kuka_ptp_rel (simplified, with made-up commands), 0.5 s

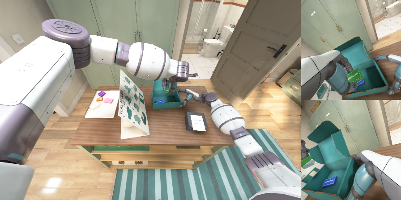R joints 32 35 -24 72 101 -49 -1, 740 -228 886, -7 86 -50, 100 8 -1, 119, tips 21 -22 146, 30 143 146, 6 141 147. L joints 103 10 -111 95 56 -80 111, 688 -127 1036, 2 1 -100, -95 -30 -2, 39, tips 22 -29 153, 30 -88 154, 6 -89 154. Torso joints 567. Base. Head 0 47. Camera 109 0 1547, 68 0 -73, 0 -100 0

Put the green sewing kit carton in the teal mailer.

R: PTP_REL {A1 -0.07, A2 0.11, A3 0.01, A4 0.31, A5 -0.06, A6 0.10, A7 0.17}
L: PTP_REL {A1 -5.21, A2 -5.75, A3 -1.81, A4 -12.02, A5 -2.07, A6 4.80, A7 -2.35}
L: GRIP(24.3)
